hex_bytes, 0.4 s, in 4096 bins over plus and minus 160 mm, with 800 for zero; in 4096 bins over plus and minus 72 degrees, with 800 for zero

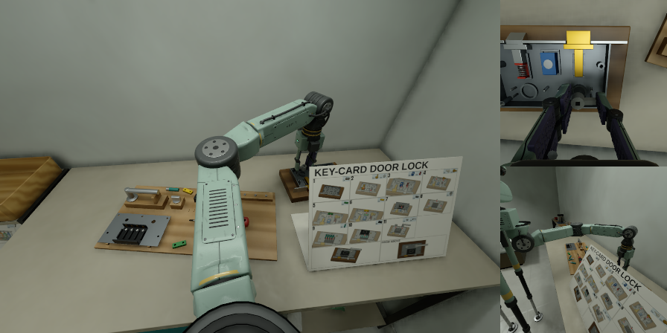R 207 500 570, 0 100 0, -98 0 -20, 35. Base. Camera 1348, 0 66 75, 100 0 0

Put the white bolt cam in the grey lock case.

80880383B8007FF7F3C8B800800800
